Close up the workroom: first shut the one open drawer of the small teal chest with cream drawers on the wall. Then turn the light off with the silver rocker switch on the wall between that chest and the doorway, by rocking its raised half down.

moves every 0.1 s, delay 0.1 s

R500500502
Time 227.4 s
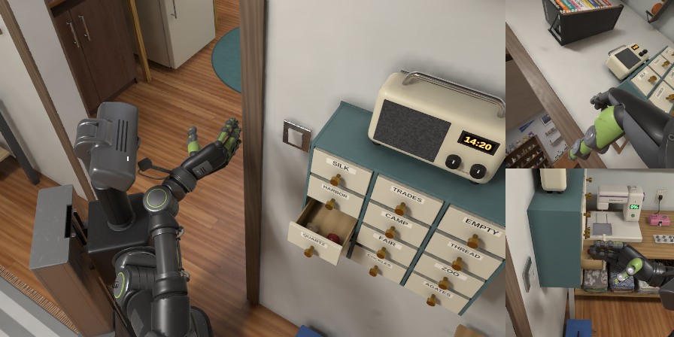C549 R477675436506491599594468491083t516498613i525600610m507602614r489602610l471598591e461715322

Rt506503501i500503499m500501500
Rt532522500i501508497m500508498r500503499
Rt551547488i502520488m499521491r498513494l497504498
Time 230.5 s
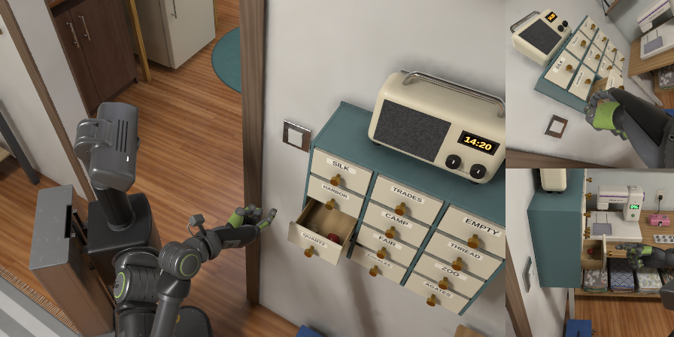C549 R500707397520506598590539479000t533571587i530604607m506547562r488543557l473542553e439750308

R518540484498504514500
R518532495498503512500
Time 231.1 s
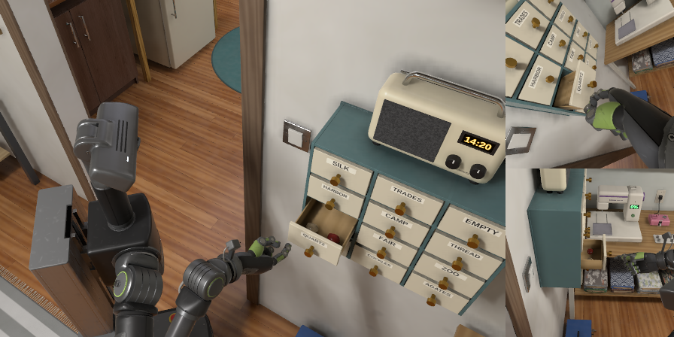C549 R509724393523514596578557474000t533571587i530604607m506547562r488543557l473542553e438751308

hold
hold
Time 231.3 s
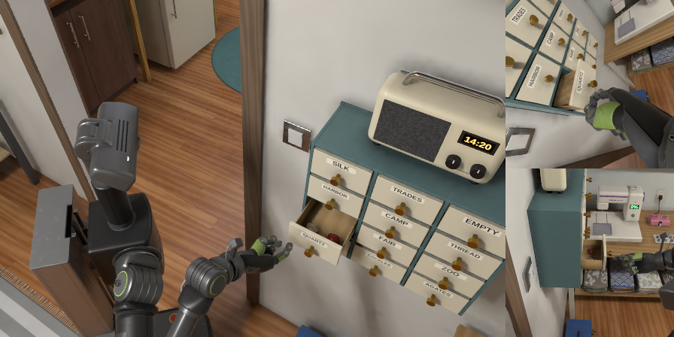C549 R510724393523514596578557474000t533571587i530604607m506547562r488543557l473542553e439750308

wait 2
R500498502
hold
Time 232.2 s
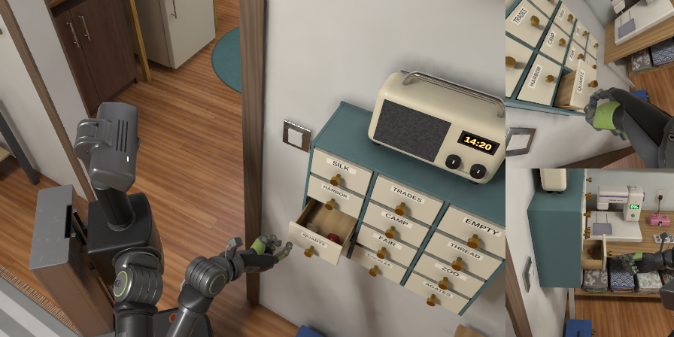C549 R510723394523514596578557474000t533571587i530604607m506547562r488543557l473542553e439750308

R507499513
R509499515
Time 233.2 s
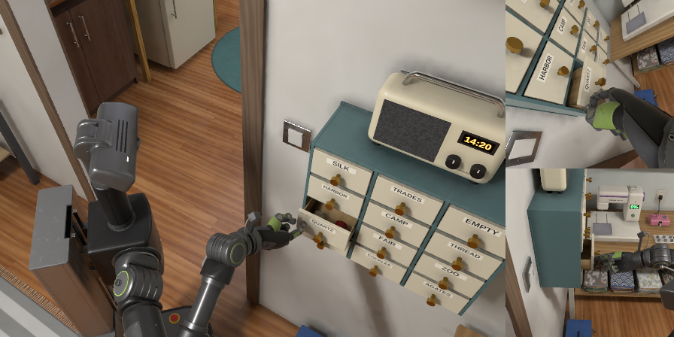C549 R521723411523514596578557473000t533571587i530604607m506547562r488543557l473542553e455734313

R510500518
R508500513
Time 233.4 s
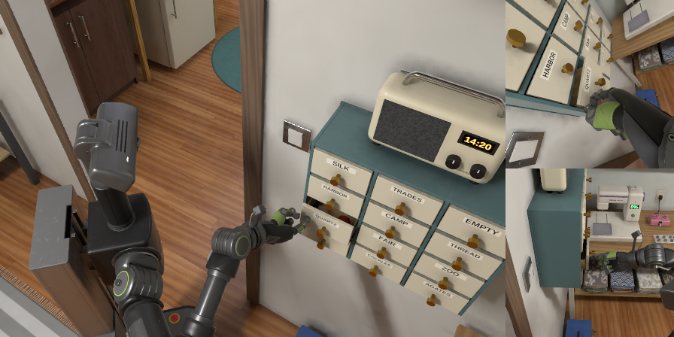C549 R523723415523514596578557473000t533571587i530604607m506547562r488543557l473542553e458732315

R505500509i501500500
R503500505
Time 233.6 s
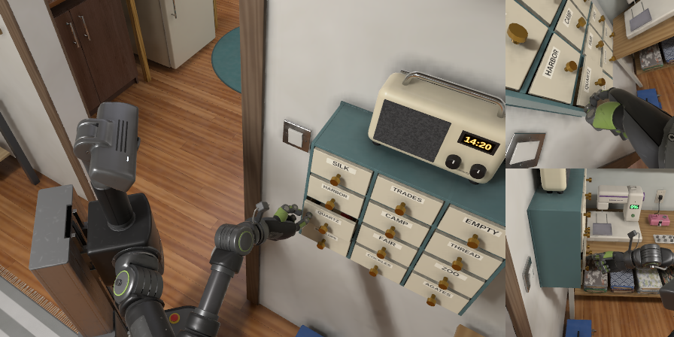C549 R524723416523514596578557473000t533571587i530604608m506547562r488543557l473542553e460730316

R501500503i501501499
hold
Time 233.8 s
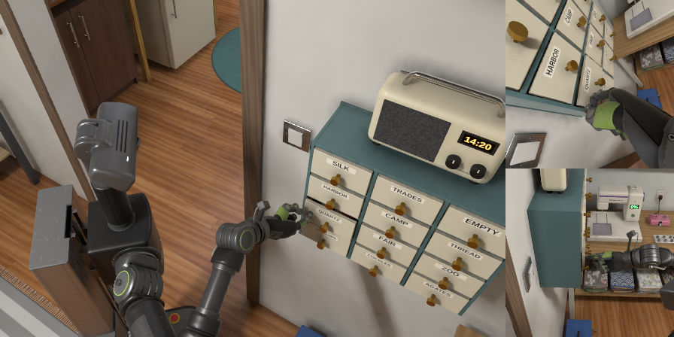C549 R524723417523514596578557473000t533571587i530604607m506547562r488543557l473542553e460730316

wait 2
R501499503
R502499504i501501500
R503500505
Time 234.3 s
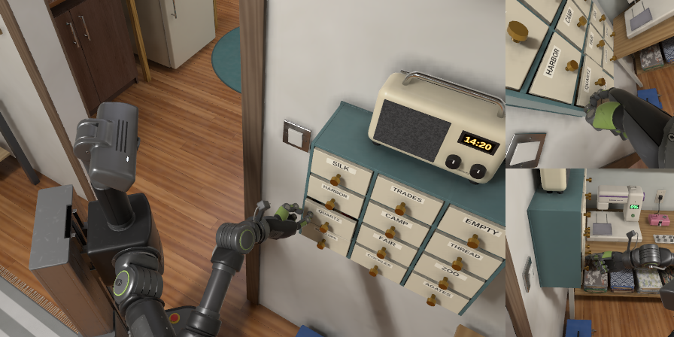C549 R525723417523514596578557473000t533571587i530604607m506547562r488543557l473542553e460730316

R503500506
R503500506
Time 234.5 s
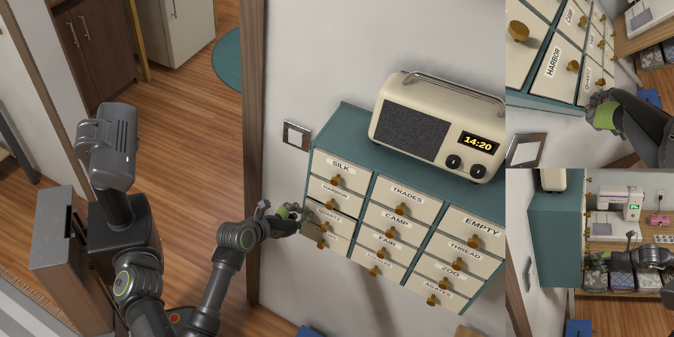C549 R525723417523514596578557473000t533571587i530604607m506547562r488543557l473542553e461730316

R502500505i501500500
R502500505
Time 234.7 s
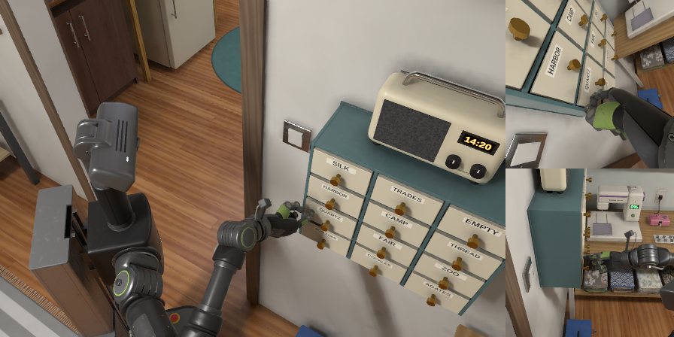C549 R525723418523514596578557473000t533571587i530605607m506547562r488543557l473542553e461729317

R500500502
hold
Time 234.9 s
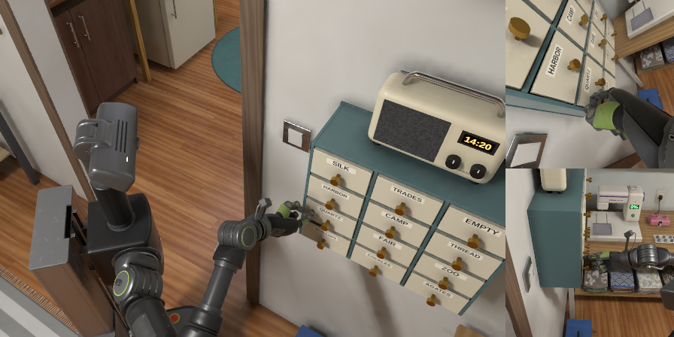C549 R525723418523514596577557473000t533571587i530605607m506547562r488543557l473542553e462729317

hold
Ri501500500
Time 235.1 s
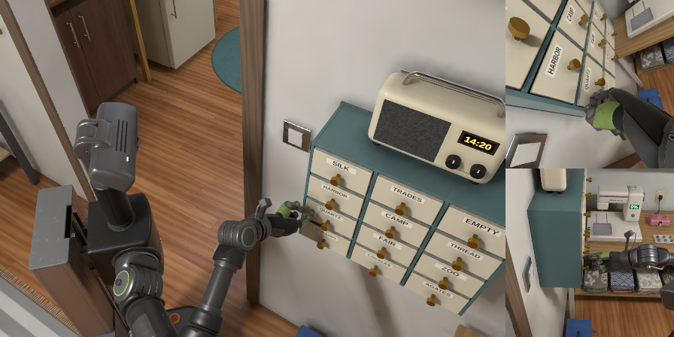C549 R525723418523514596578557473000t533571587i531604607m506547562r488543557l473542553e461729317

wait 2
R490498498500499498500
R479495497499499496500i501499500
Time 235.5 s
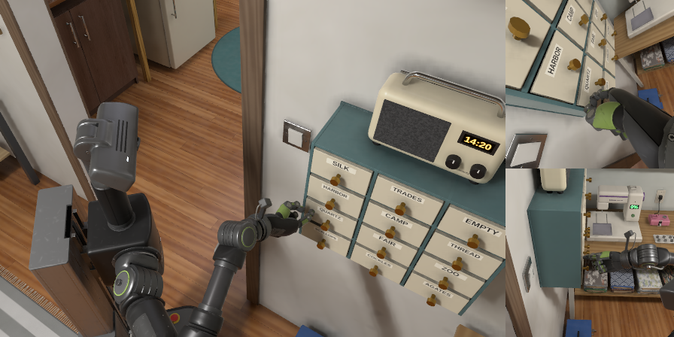C549 R525723418523514596578557473000t533571587i531605607m506547562r488543557l473542553e460730316

R468489506498499495500i499499500
R464484520497498494500i499500500
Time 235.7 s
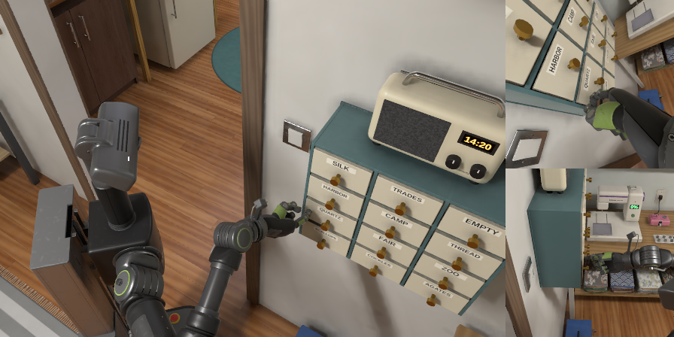C549 R522723417523514596579555474000t533571587i531604607m506547562r488543557l473542553e459731315

R467483535497497493500
R475484543498497493500
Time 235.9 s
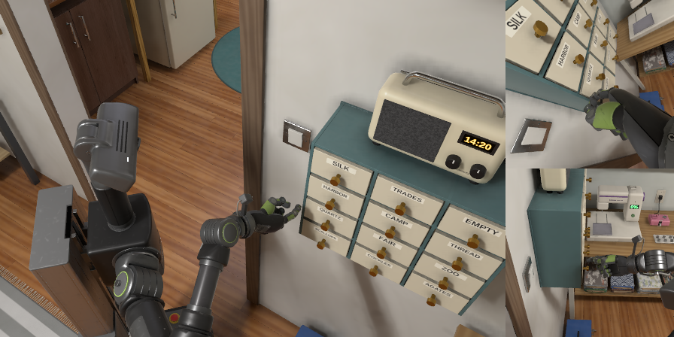C549 R513719422522515596582550473000t533571587i531604607m506547562r488543557l473542553e461725318

R484486547499496493500
R491487549500495493500
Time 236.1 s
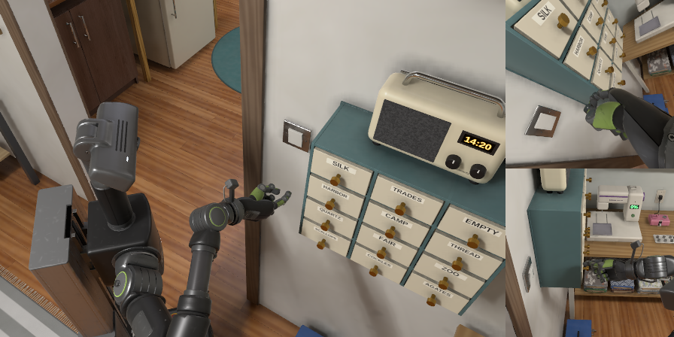C549 R509716429521515597585547474000t533571587i531604607m506547562r488543557l473542553e463722320

R498490550500494494500
R503492551501493495500
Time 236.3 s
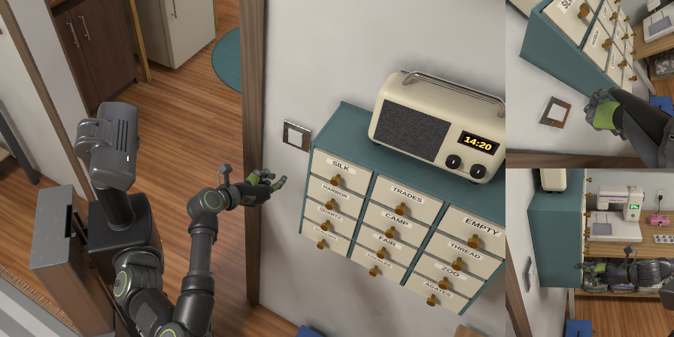C549 R507713441518515597588541478000t533571587i531604607m506547562r488543557l473542553e469712331

R509494548502493495500
R512496543503493495500e519494532
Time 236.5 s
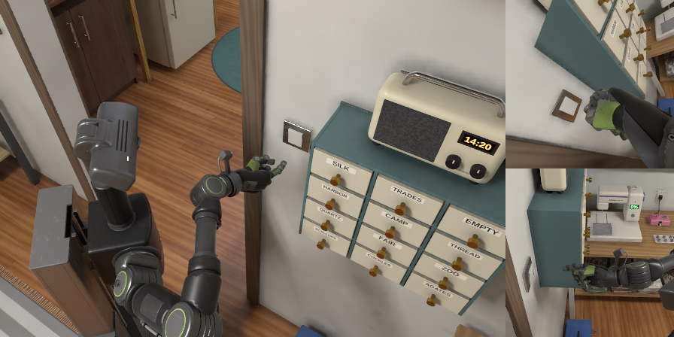C549 R508712452513514598591538482000t533571587i530604607m506547562r488543557l473542553e473709338

R513498533502495496500e516499525
R511499524502496497500
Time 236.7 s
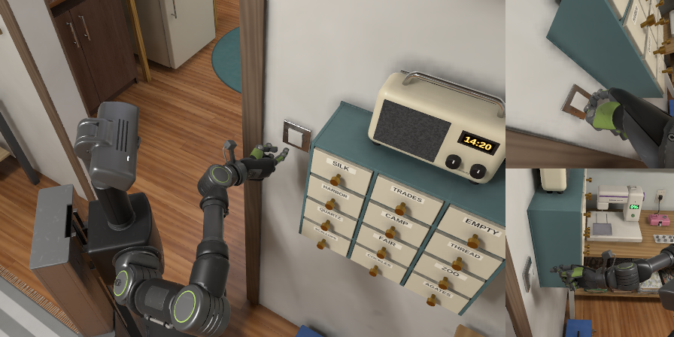C549 R510711458510512599592536486000t533571587i530604607m506547562r488543557l473542553e475708341

R507499513
hold
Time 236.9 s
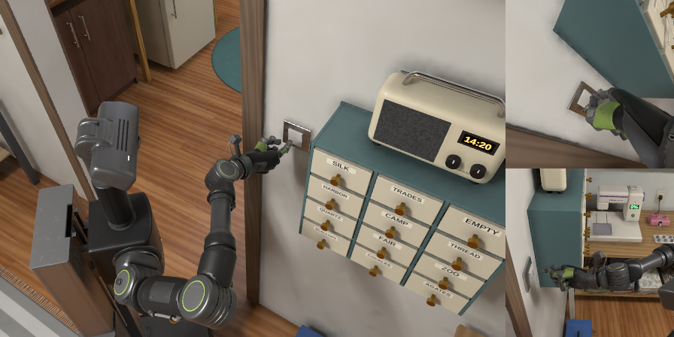C549 R512711464508511599593534489000t533571587i530604607m506547562r488543557l473542553e478708346

hold
hold
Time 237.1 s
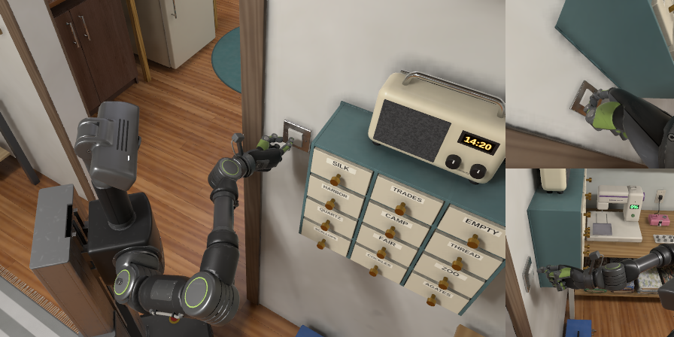C549 R513711465507510599594534490000t533571587i530604607m506547562r488543557l473542553e478708346

hold
hold
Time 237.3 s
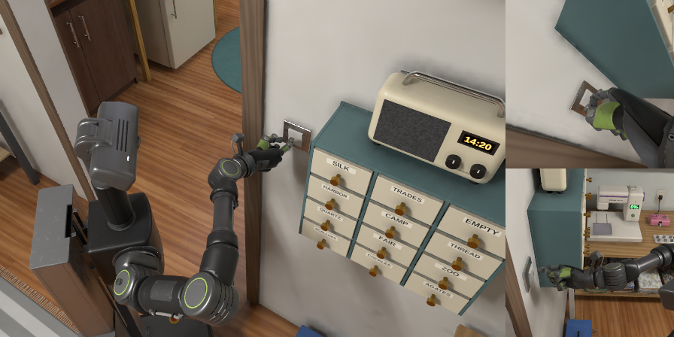C549 R513711464507510599593534490000t533571587i530604607m506547562r488543557l473542553e478708346

R499500500
hold
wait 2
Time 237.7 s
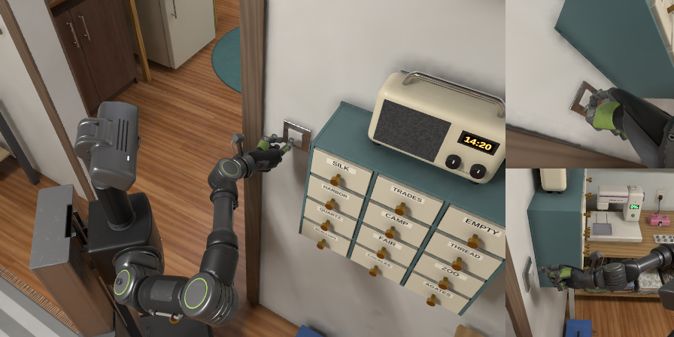C549 R513711464507510599593534490000t533571587i530604607m506547562r488543557l473542553e478708346

hold
R500499503
R501499505
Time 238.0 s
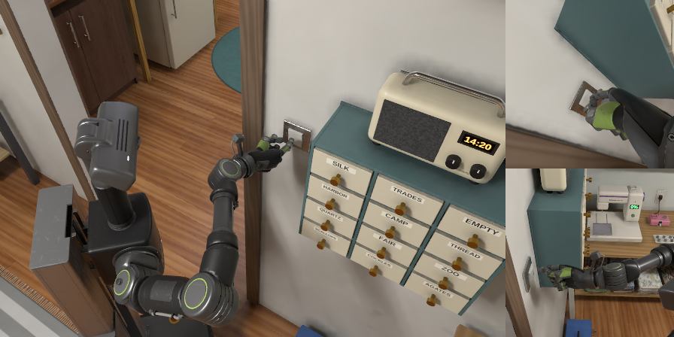C549 R513711464507510599593534490000t533571587i530604607m506547562r488543557l473542553e478708346

R502499507
R502500507
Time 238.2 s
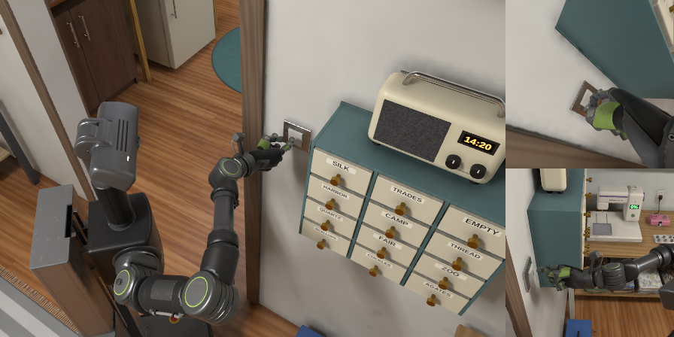C549 R514711466507510599593534490000t533571587i530604607m506547562r488543557l473542553e479708348

R502500506
R502499506
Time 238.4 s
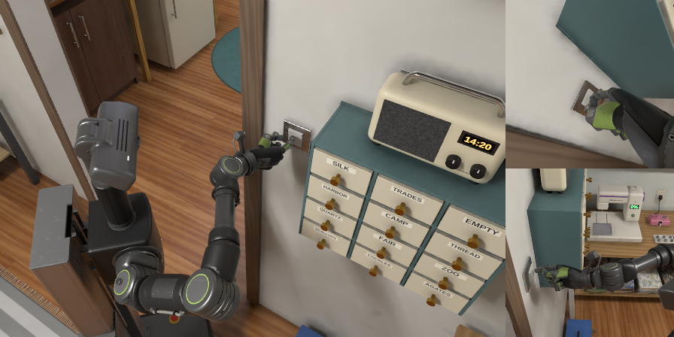C549 R514711467507510599593534490000t533571587i530604607m506547562r488543557l473542553e479708349

R502499506
R502500506
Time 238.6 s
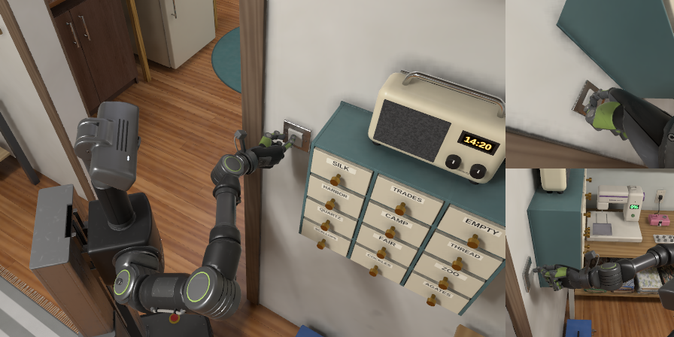C549 R515710468507510599594534490000t533571587i530604607m506547562r488543557l473542553e479708350

R503500506
R504500508
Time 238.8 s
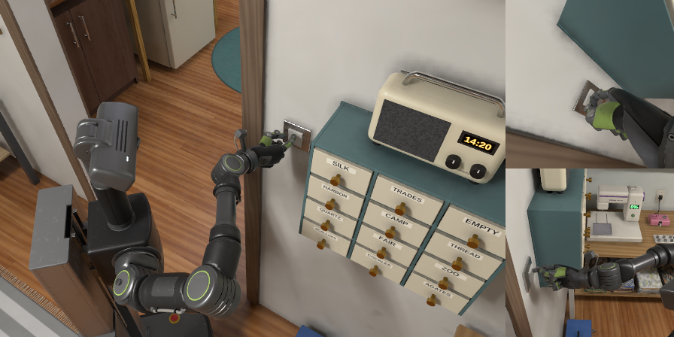C549 R515710468508510599594534489000t533571587i530604607m506547562r488543557l473542553e480707350

R505501509
R504501508
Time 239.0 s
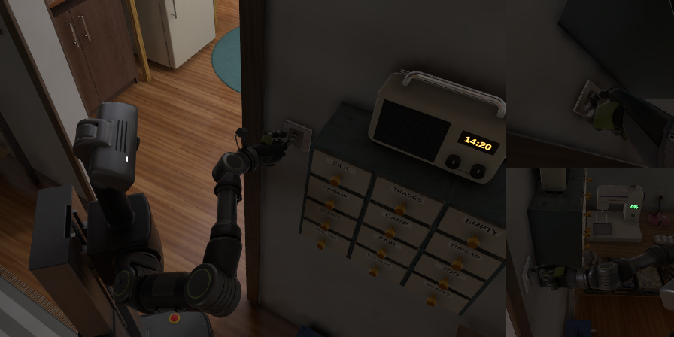C549 R516710469508510599593534489000t533571587i530604607m506547562r488543557l473542553e480707351

R500501502
hold
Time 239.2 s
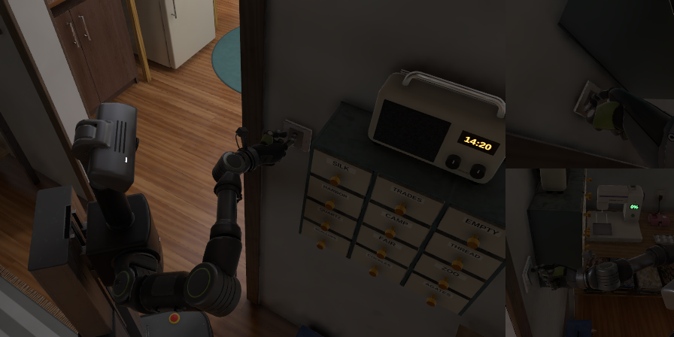C549 R516710469508510599593534489000t533571587i529603607m506547562r488543557l473542553e480707352

hold
hold
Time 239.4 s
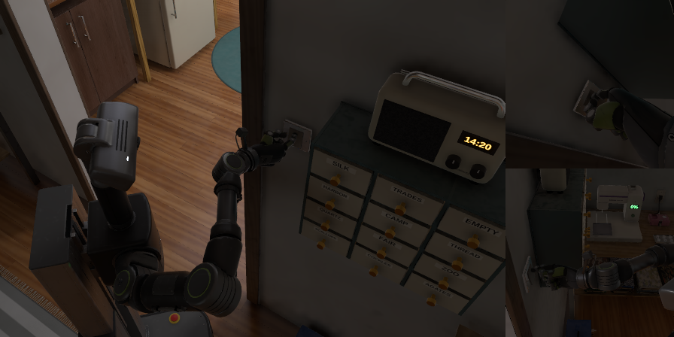C549 R516710469508510599593534489000t533571587i530604607m506547562r488543557l473542553e480707351

Ri501501499
hold
R497501499
R491501490
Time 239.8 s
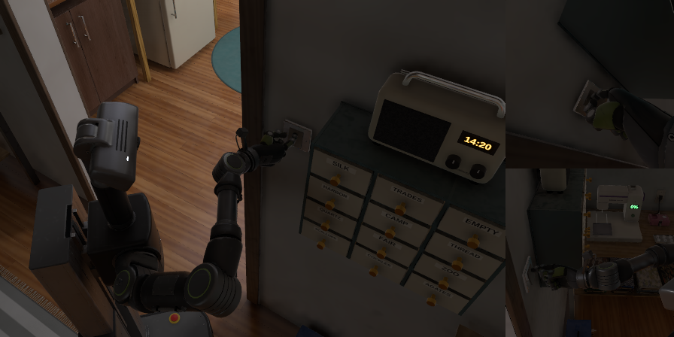C549 R516710469508510599593534489000t533571587i530604607m506547562r488543557l473542553e480707351

R483502479
R475502467i499500501
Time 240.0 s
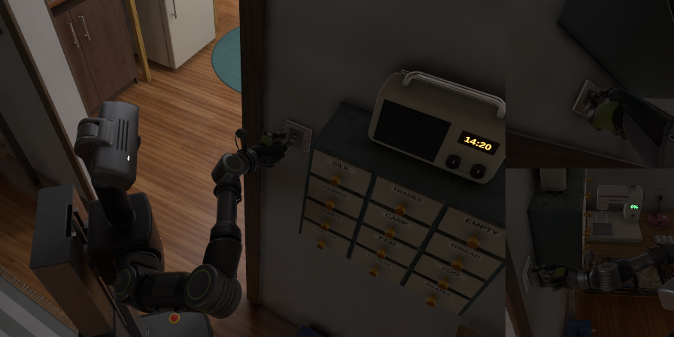C549 R515711468507510599593534490000t533571587i531605606m506547562r488543557l473542553e479708349

R469504462
R467506461
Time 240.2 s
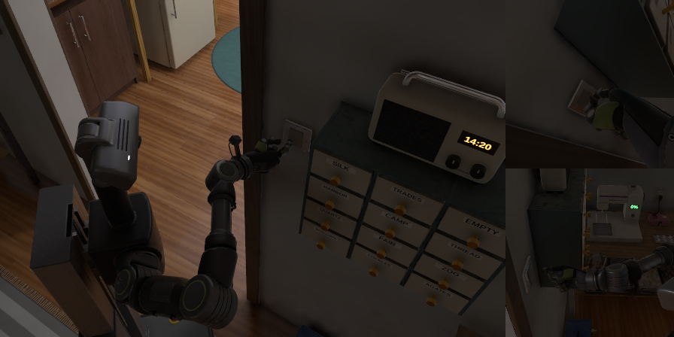C549 R508712459507510599593534490000t533571587i531605607m506547562r488543557l473542553e475710339

R469507465i500499500
R474505472
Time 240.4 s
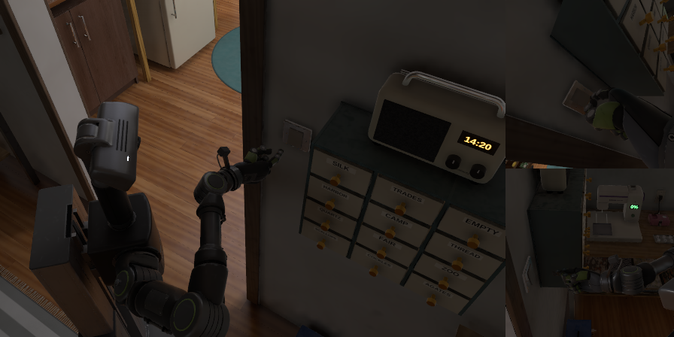C549 R502713451507510599594534490000t533571587i530605607m506547562r488543557l473542553e471713331

R482504481
R490502491
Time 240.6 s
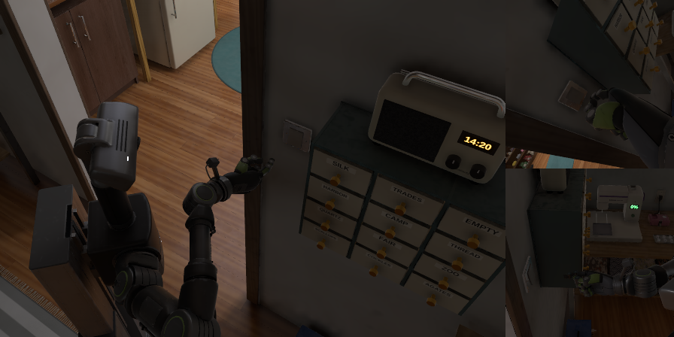C549 R497714445507510599594534490000t533571587i530604607m506547562r488543557l473542553e468715327

hold
hold
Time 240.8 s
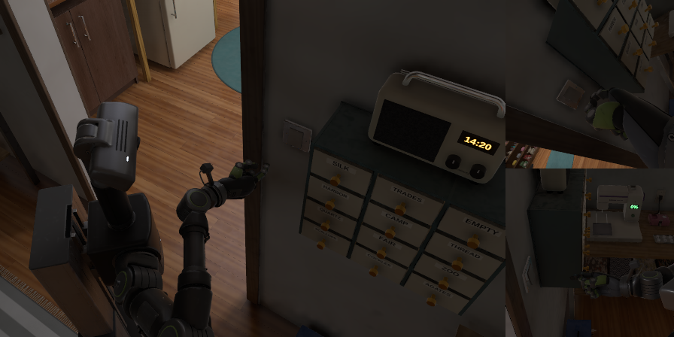C549 R495714444507510599593534490000t533571587i530604607m506547562r488543557l473542553e467715326

hold
hold
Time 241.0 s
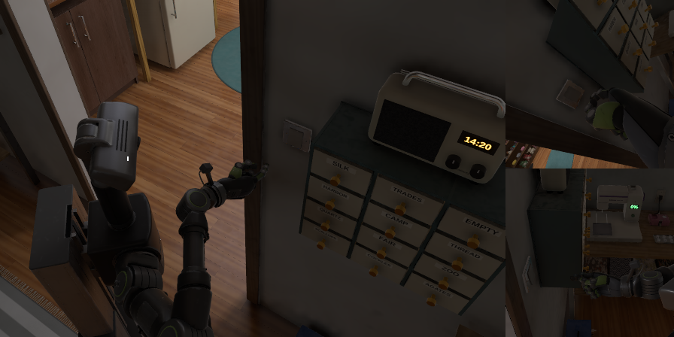C549 R495714444507510599593534490000t533571587i530604607m506547562r488543557l473542553e467715326

hold
hold
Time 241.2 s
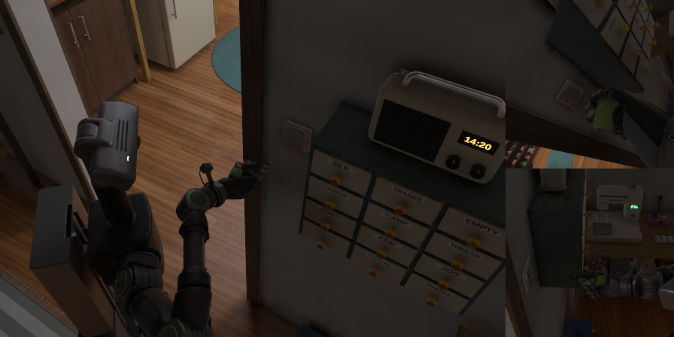C549 R495714444507510599593534490000t533571587i530604607m506547562r488543557l473542553e467715326

hold
hold
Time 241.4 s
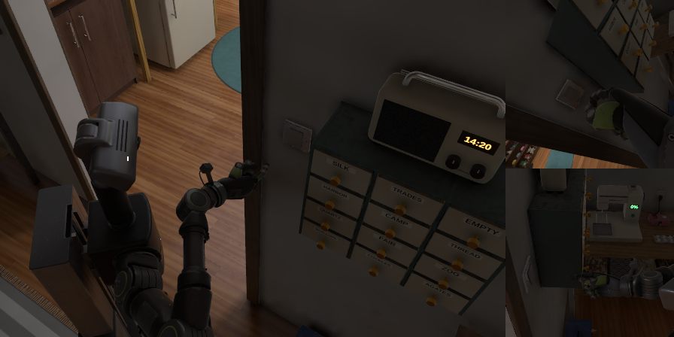C549 R495714444507510599593534490000t533571587i530604607m506547562r488543557l473542553e467715326

hold
hold
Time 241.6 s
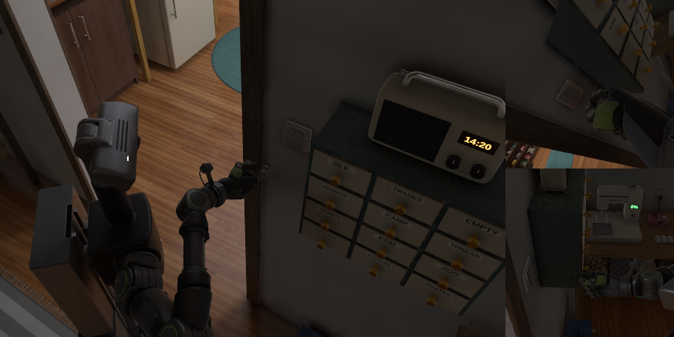C549 R496714444507510599593534490000t533571587i530604607m506547562r488543557l473542553e467715326

hold
hold
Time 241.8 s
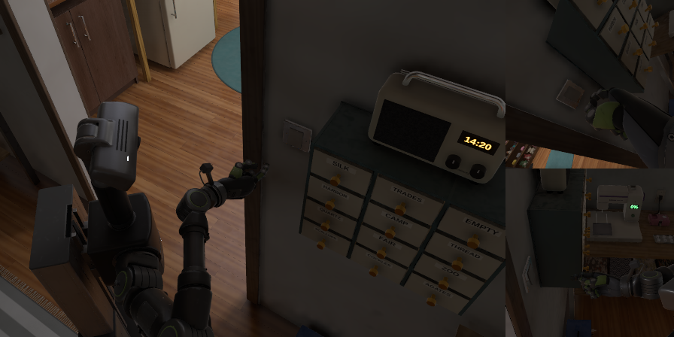C549 R496714444507510599593534490000t533571587i530604607m506547562r488543557l473542553e467715326

done
